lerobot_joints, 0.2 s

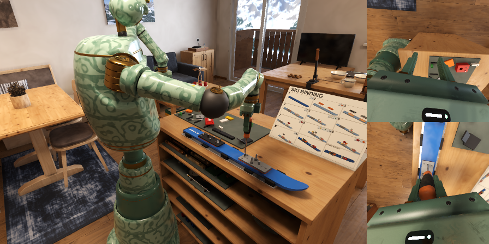R joints 77 31 -78 82 112 -112 123, 521 -180 198, 0 0 -100, 61 79 0, 29. L joints 11 122 -57 123 111 -41 -51, 210 522 184, 0 0 -100, 94 34 0, 50. Torso joints 439. Base. Camera 141 -987 653, 11 89 -44, 99 -15 -4
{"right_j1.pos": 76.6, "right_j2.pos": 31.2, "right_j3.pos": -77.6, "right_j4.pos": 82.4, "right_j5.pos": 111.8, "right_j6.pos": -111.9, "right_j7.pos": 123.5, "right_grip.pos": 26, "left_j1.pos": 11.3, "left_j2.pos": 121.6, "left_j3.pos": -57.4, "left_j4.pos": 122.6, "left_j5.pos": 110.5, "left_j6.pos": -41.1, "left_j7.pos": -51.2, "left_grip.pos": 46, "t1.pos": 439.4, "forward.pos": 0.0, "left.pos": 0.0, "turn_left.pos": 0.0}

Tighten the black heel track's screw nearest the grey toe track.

{"right_j1.pos": 76.9, "right_j2.pos": 31.3, "right_j3.pos": -77.6, "right_j4.pos": 82.4, "right_j5.pos": 112.2, "right_j6.pos": -112.2, "right_j7.pos": 123.7, "right_grip.pos": 19, "left_j1.pos": 11.3, "left_j2.pos": 121.6, "left_j3.pos": -57.4, "left_j4.pos": 122.6, "left_j5.pos": 110.5, "left_j6.pos": -41.1, "left_j7.pos": -51.2, "left_grip.pos": 46, "t1.pos": 439.4, "forward.pos": 0.0, "left.pos": 0.0, "turn_left.pos": 0.0}
